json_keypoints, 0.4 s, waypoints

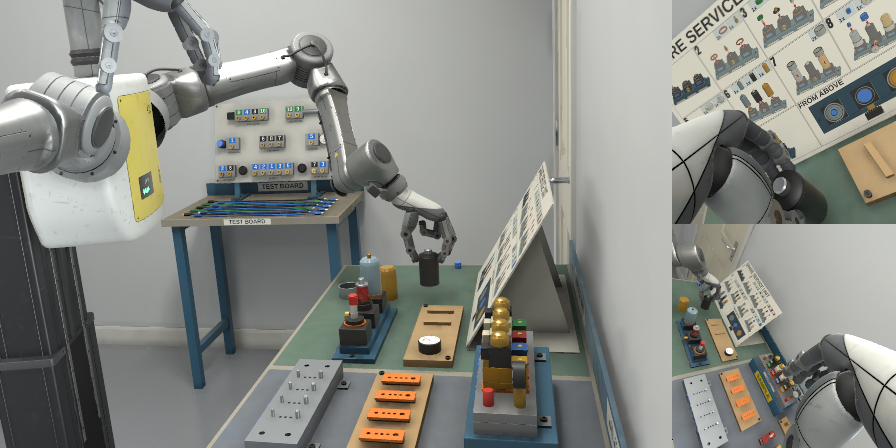R 265 -422 522, 0 0 -100, 94 34 0, 104, tips 9 -10 133, 25 112 135, 7 113 135, -11 113 131. L 651 140 103, 0 -1 -100, -99 10 0, 35, tips 14 -24 134, 26 -76 135, 7 -76 135, -11 -43 64. Base. Camera 464 -1282 535, 0 97 -24, 100 -2 -8
{"right": {"points": [264.9, -421.9, 641.9, 206.5, -443.0, 522.0, 322.7, -400.6, 521.8], "thumb": [8.8, -10.0, 133.1], "index": [24.9, 112.3, 134.9], "middle": [6.5, 112.7, 135.3], "ring": [-11.4, 113.1, 131.3]}, "left": {"points": [651.2, 141.2, 222.5, 623.8, 143.2, 102.5, 678.9, 137.5, 102.6], "thumb": [14.2, -24.0, 133.7], "index": [25.7, -75.7, 135.4], "middle": [6.8, -75.6, 134.8], "ring": [-10.6, -43.2, 64.4]}, "base": [0.0, 0.0, 0.000]}

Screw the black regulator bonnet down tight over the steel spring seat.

{"right": {"points": [264.4, -422.1, 642.0, 206.0, -443.2, 522.1, 322.3, -400.9, 521.9], "thumb": [8.8, -9.9, 133.1], "index": [24.9, 112.2, 134.9], "ring": [-11.4, 113.1, 131.4]}, "left": {"points": [616.7, 103.9, 298.2, 596.5, 100.1, 178.2, 637.4, 106.6, 178.2], "thumb": [15.3, -34.3, 131.7], "index": [24.9, -69.5, 134.2], "middle": [6.6, -71.1, 133.7], "ring": [-10.6, -44.6, 61.4]}, "base": [0.0, -0.1, -0.001]}
